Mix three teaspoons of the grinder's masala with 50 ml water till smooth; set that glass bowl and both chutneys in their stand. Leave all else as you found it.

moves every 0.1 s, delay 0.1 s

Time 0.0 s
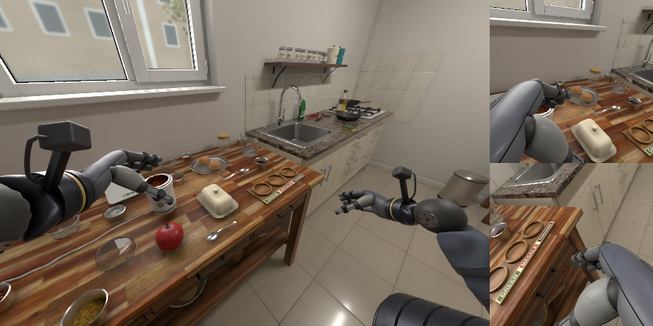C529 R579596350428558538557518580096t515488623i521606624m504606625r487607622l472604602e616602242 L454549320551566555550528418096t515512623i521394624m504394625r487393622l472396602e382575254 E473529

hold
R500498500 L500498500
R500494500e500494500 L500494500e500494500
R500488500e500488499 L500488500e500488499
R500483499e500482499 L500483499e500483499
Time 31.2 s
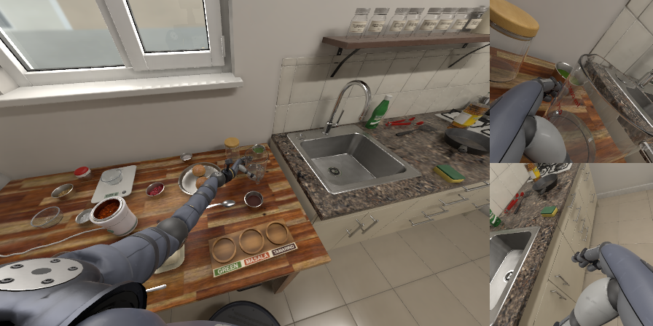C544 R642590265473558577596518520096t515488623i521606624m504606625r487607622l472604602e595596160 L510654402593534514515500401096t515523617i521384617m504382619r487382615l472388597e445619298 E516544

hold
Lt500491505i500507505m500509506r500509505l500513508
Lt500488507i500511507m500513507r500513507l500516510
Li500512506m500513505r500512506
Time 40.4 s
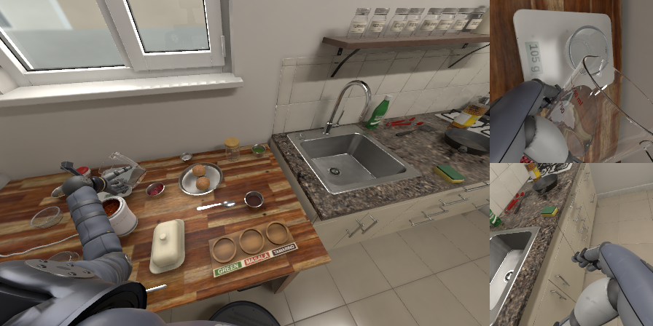C544 R642590265473558577596518520096t515488623i521606624m504606625r487607622l472604602e596596160 L361641376538531587560420502096t514512623i521391623m503395625r487398622l472399604e412623275 E516544

hold
L500498500501500500500
hold
hold
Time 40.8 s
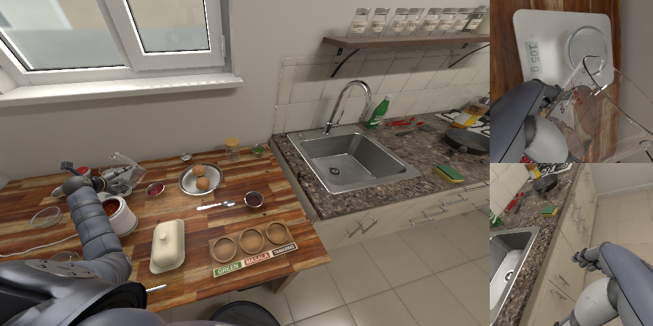C544 R642590265473558577596518520096t515488623i521606624m504606625r487607622l472604602e596596160 L361640376538530587560420502096t514512623i521391623m503395625r487398622l472399604e412623275 E516544

hold
hold
L500499499
Lt503454503i498530506m502513502
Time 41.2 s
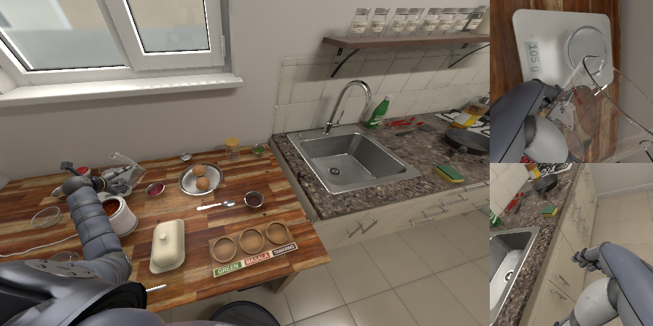C544 R642590265473558577596518520096t515488623i521606624m504606625r487607622l472604602e596596160 L361640376538530587560420502096t514512623i521391623m503395625r487398622l472399604e412623275 E516544

hold
hold
hold
hold
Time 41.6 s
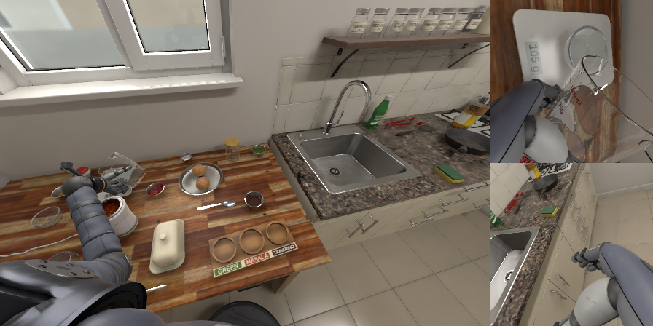C544 R642590265473558577596518520096t515488623i521606624m504606625r487607622l472604602e596596160 L361641376538530587560420502096t514513622i520391623m504395626r487398622l472399604e412623275 E516544

hold
hold
hold
hold
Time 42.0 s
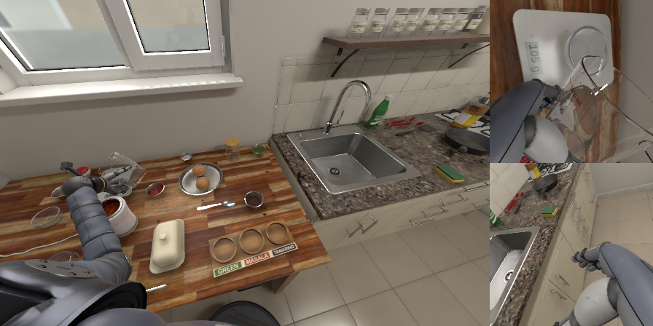C544 R642590265473558577596518520096t515488623i521606624m504606625r487607622l472604602e596596160 L361641376538530587560420502096t514513622i520391623m504395626r487398622l472399604e412623275 E516544

hold
L500499500499500496500
L500500500498500492500
hold
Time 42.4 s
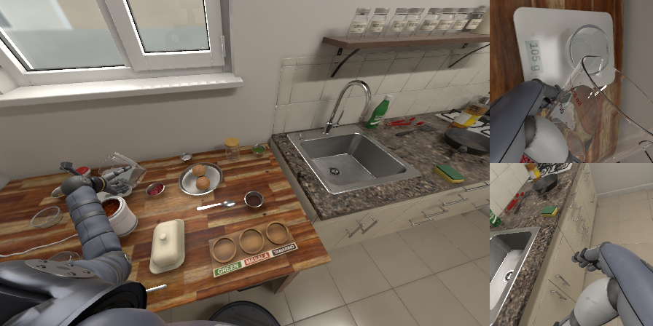C544 R642590265473558577596518520096t515488623i521606624m504606625r487607622l472604602e596596160 L361641376539530587557418502096t514513622i520391623m504395626r487398622l472399604e411623276 E516544

L500500499500500498500
L500499499
hold
hold
